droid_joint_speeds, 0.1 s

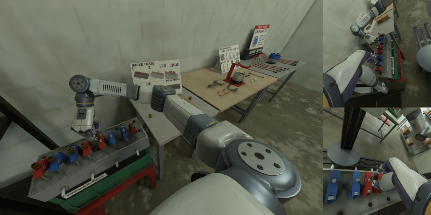R joints 81 16 -73 70 114 -100 -85, 521 -14 144, 1 0 -100, -80 60 -1, 5, tips 18 32 124, 18 58 126, 7 45 63, -10 43 56, -22 42 51. L joints 65 64 -21 112 113 -102 -17, 410 285 320, 1 0 -100, -34 94 0, 96, tips 15 12 123, 21 -106 124, 4 -106 125, -13 -107 122, -28 -104 102. Torso joints 628. Base. Head -40 40. Camera 115 -54 549, 59 -49 -65, -64 -77 0

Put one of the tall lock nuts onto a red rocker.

[-0.05, 0.01, 0.02, -0.02, -0.01, 0.04, -0.07, 1.00, -0.011, -0.003, 0.001, 0.000, 0.000, 0.000, 0.000, 0.000, 0.000, 0.000, 0.000, 0.000, 0.000, 0.000, 0.000, 0.00, 0.00, 0.00, 0.00, 0.00, 0.00, 0.00, 0.00, 0.000, 0.000, 0.000, 0.000, 0.000, 0.000, 0.000, 0.000, 0.000, 0.000, 0.000, 0.000, 0.000, 0.000, 0.000, 0.000, 0.000, 0.000, 0.00, 0.00, 0.00]
